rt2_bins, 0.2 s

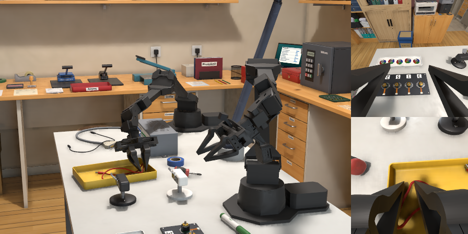R 356 132 26, -14 58 -80, 97 23 -1, 17. L 269 620 225, 82 5 -57, 2 -100 -7, 66. Camera 574 1734 600, -20 -95 -24, -98 20 0

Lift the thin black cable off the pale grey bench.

0 128 125 144 128 129 126 189 128 128 128 128 128 128 0
